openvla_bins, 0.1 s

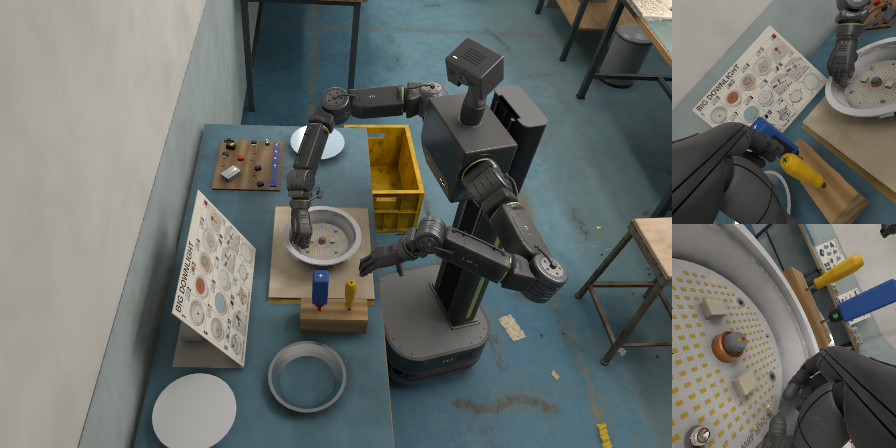R -115 63 1787, -30 75 58, 35 66 -67, 8, tips 14 24 91, 14 55 92, 6 36 62, -8 34 55, -18 33 50. L 121 121 1492, -5 67 74, 99 15 -7, 81, tips 13 10 103, 18 -89 104, 3 -90 105, -11 -90 102, -24 -88 86. Base. Camera 1410, 5 -68 -74

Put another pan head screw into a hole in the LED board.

128 129 129 127 127 127 26 128 128 128 128 128 128 128 128 128 128 128 128 128 128 128 128 128 128 128 128 128 255 128 128 128 128 128 128 128 128 128 128 128 128 128 128 128 128 128 128
